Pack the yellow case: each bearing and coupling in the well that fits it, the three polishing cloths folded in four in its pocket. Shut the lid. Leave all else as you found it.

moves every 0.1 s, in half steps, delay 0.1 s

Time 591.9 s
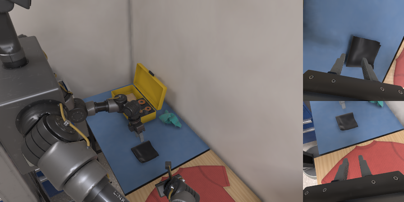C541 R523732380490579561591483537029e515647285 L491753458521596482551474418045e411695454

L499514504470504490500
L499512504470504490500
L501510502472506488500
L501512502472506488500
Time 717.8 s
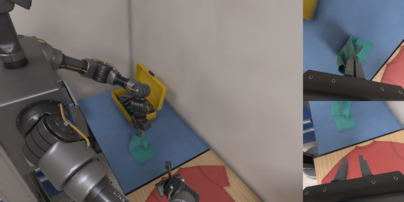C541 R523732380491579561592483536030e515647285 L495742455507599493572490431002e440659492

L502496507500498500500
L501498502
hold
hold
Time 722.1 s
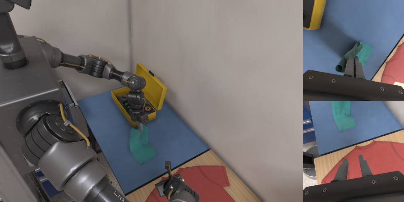C541 R523732380491579561592483536030e515647285 L492740463511599488567483428002e433659499

L513524468511500507500e542496453
L515520469511502507500e540494453
L516520471509504507500
L514522471507504506500
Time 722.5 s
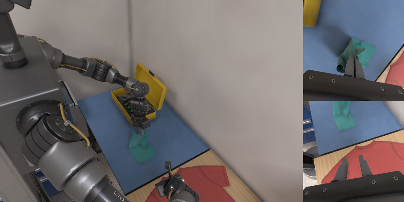C541 R523732380491579561592483536030e515646285 L495745457506600494567492427002e441659490

L514520471507504506500
L515520469507506506500
L516522471507506506500
L516526471507508504500
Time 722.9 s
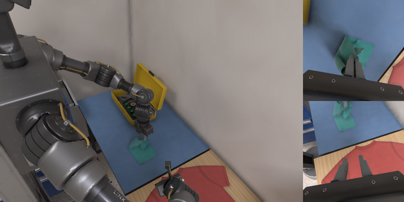C541 R523732380491579561592483536030e515646285 L498749451501600498565498424002e448659478

L513528475509512505500
L511528476509514507500
L510524480507514506500
L509520484507512504500
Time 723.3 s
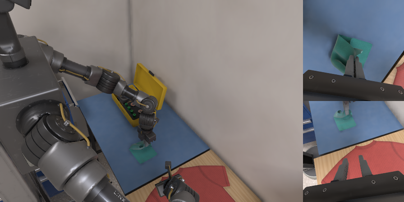C541 R523732380491579561592483536030e515646285 L501755447498600503560504420002e452658467

L508516488506510502500
L505512491504508501500
L504508495502504501500
hold
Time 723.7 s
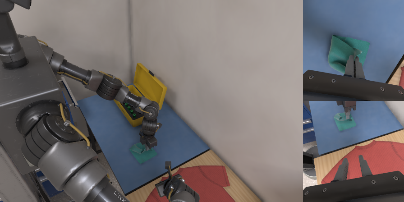C541 R523732380491579561592483536030e515646285 L502758444496600507553508416002e455658456

hold
hold
L495486509498498499500
L491472518495494496500
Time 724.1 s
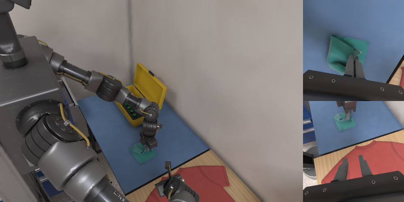C541 R523732380491579561592483536030e515646285 L502758444496600507553508416002e455658456

L486462527491490493500
L483458531489488495500
L483456533487490494500
L485456531488494492500
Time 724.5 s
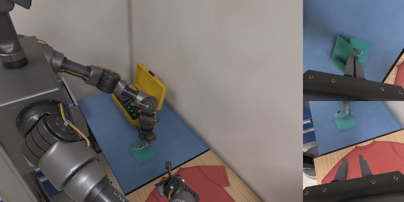C541 R523732380491579561592483536030e515646285 L500751449500600501559501419002e449658476

L485458531488496490500e464492584
L485458531486496490500
L485456533486496490500
L484460535484496489500
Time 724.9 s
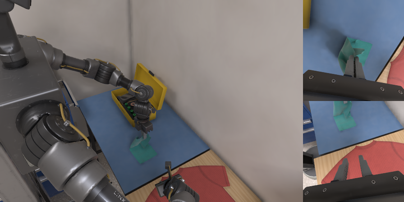C541 R523732380491579561592483536030e515646285 L497743454506600494561492421002e443657489

L482474536482498489500
L479490538481502486500
L477504537480504484500
L477512539478504483500
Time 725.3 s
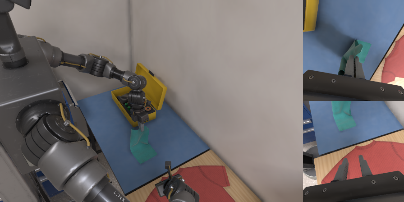C541 R523732380491579561592483536030e515646285 L493737462514598483561478424002e432657502

L477516537478504483500
L481518532478504483500
L482524526480502484500
L485526525480502484500
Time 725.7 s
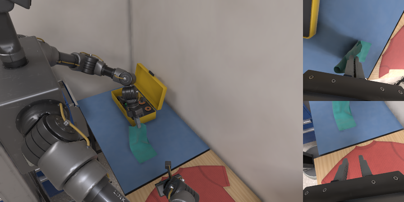C541 R523732380491579561592483536030e515646285 L489740469524592468555460427002e417661511

L486524521481502486500
L489520518485500487500
L490516514488500490500
L491512510491500493500
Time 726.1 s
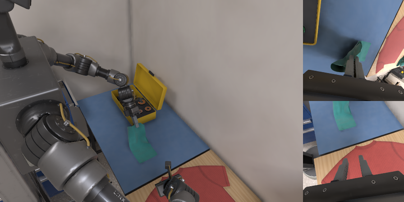C541 R523732380491579561592483536030e515646285 L486745474533583456549445433002e406665514

L495506505495500496500
L499502502
hold
hold
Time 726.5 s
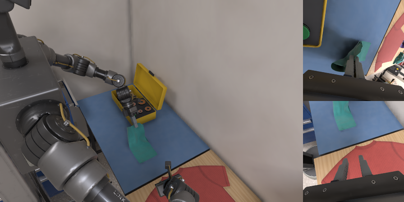C541 R523732380491579561592483536030e515646285 L485746475535581453548441435002e405665514

hold
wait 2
L503498497504498499500
L506496493511494499500
L509494490517490498500
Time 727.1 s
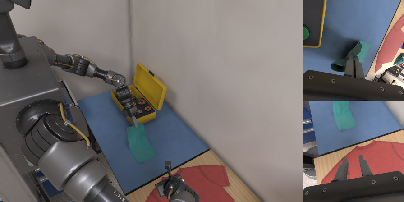C541 R523732380491579561592483536030e515646285 L486746475535582455548443434002e405666514

L509494490519486499500
L510494488519486497500
L510494488519486497500
L511494491521488500500
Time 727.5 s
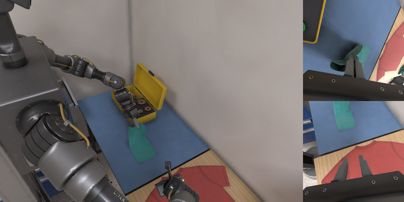C541 R523732380491579561592483536030e515646285 L488745472540587469554451431002e404667513

L511494491521488500500
L513494489521488500500e522502487
L512494487520488501500
L514494485522490504500
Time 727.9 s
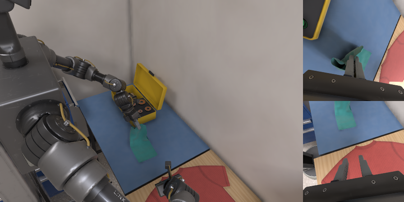C541 R523732380491579561592483536030e515646285 L490744470542590486560461430002e406668511

L514498481521490506500
L516498480523490508500
L515498481521492508500
L514498485519494507500
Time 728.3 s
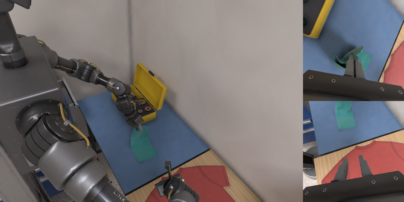C541 R523732380491579561592483536030e515646285 L493743467538592502566474429002e415669505

L510500486517494507500
L509498490513494506500
L507498491510496503500
L504498495506498502500
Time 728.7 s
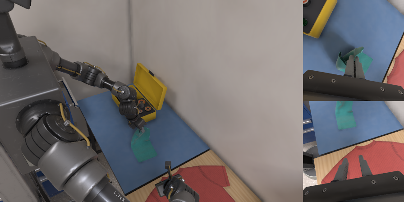C541 R523732380491579561592483536030e515646285 L495743464534593513570484430002e423670498

hold
L500500500
L499500502
hold
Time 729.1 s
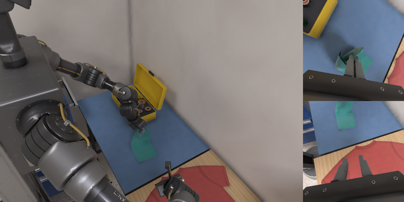C541 R523732380491579561592483536030e515646285 L496743464534593515570486430002e425670496

hold
L506506493503502503500
L510510486506504508500
L514514479510504509500
L517514476512504510500e546494455
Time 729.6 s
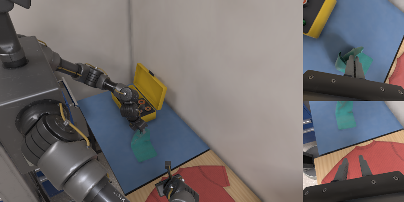C541 R523732380491579561592483536030e515646285 L497744462531593517569490428002e429670492

L518516474513504512500
L519516476513506512500
L517520476511506511500
L515522475512508510500
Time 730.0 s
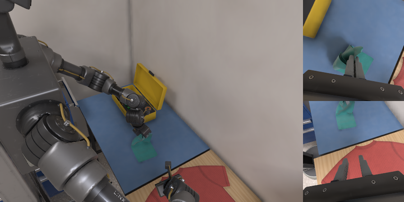C541 R523732380491579561592483536030e515646285 L501748457525594524567502426002e438669481

L513522477512508510500
L512520478510508509500
L512518480509506507500
L509516484509506507500
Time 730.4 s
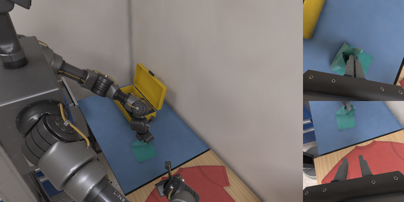C541 R523732380491579561592483536030e515646285 L503752453520593529563511423002e443668473

L506512487507506504500
L505508491505504504500
hold
L501502498
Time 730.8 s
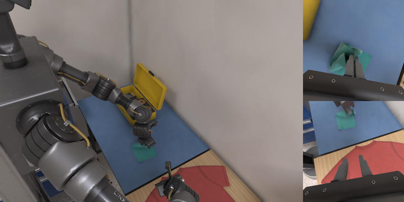C541 R523732380491579561592483536030e515646285 L505755450518593533559517421002e446667466

hold
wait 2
L500500500
Le481520501
Le466538501
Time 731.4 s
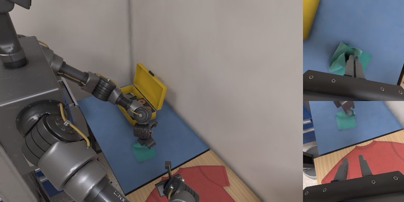C541 R523732380491579561592483536030e515646285 L505755450518592534559517421002e445668465

Le458544501
Le459540499
Le459538497
Le462536496
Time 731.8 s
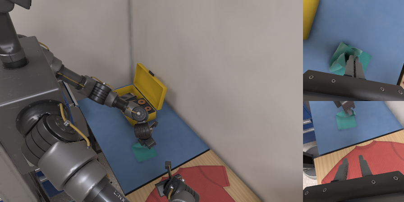C541 R523732380491579561592483536030e515646285 L505755450517593533560517421002e439675465

Le462532494
Le465528490
L500500500e472524490
L503506497502504501500e489512489
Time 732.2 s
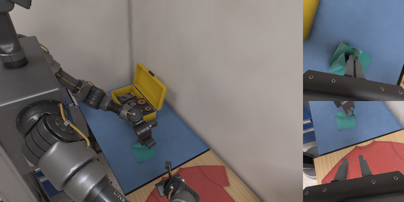C541 R523732380491579561592483536030e515646285 L505755450517593533560517421002e432681463

L508510492501506502500
L513512489501508504500
L514516487500508506500
L513518485500508508500
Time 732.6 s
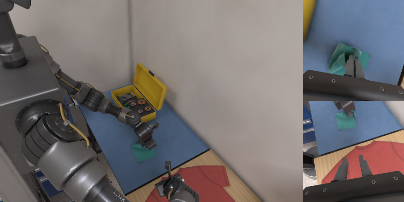C541 R523732380491579561592483536030e515646285 L507757449517593533557519420002e432682461

L508520486499508510500
L502520484497508512500
L496520484497508512500
L491516487495508511500
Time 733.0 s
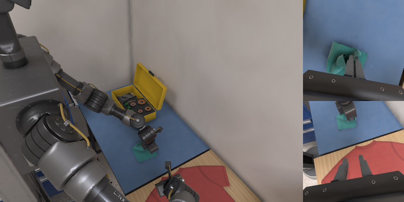C541 R523732380491579561592483536030e515646285 L509761446512594532551522417002e437679455

L489512489495506511500
L488510492495504509500
L491506493496504505500
L494504498
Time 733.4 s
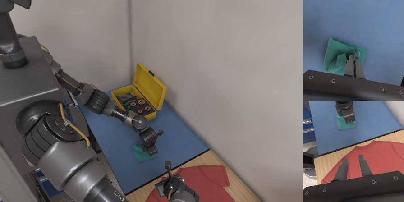C541 R523732380491579561592483536030e515646285 L507764443507596528545522414002e439677452

hold
L498500499
hold
hold
hold
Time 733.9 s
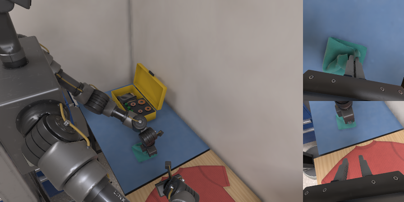C541 R523732380491579561592483536030e515646285 L506764443506596527544522413002e439677452

L501500498496500499512
L504500495492500498524
L505498491491500495500
L505496489489500495500
L502498492493500496500
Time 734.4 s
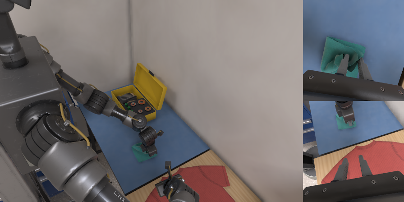C541 R523732380491579561592483536030e515646285 L507764442508597524545518412026e438678453

hold
hold
L502498501498500499500
L502488501
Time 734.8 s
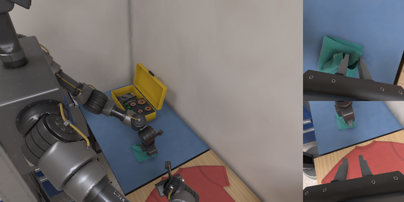C541 R523732380491579561592483536030e515646285 L507764441509597520545514412026e437679453

L501476498496498499500
L501464496495498496500
L501460498493498496503
L498460501493496496500
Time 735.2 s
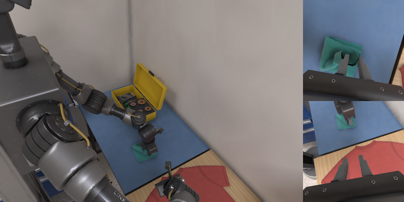C541 R523732380491579561592483536030e515646285 L507759440511598518546511412026e435680455

L493462504493494496500
L490468506493494496500
L489474509493494496500
L490482508494494498500
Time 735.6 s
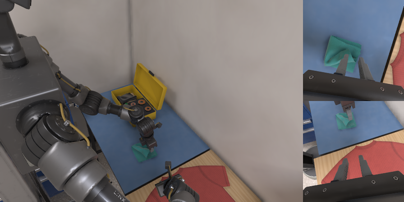C541 R523732380491579561592483536030e515646285 L506752441513598513549505413029e430684457

L492486506496496499500
L496492501
hold
hold
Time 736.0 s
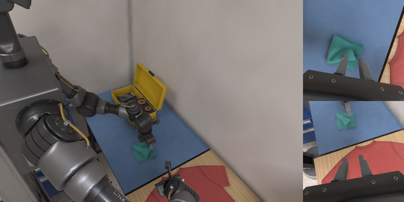C541 R523732380491579561592483536030e515646285 L504748442514598511551502414029e426686456

hold
L500504506498492499497
L501508511498484501493
L500512516497478503500
L502512517497474503495e512492503
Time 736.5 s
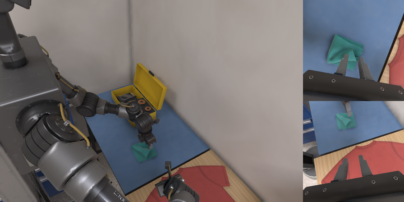C541 R523732380491579561592483536030e515646285 L505750443513599510557501418022e427686456

L500514516497474503500
L502514517497474503495
L500514516497474503500
L501514519497472503497
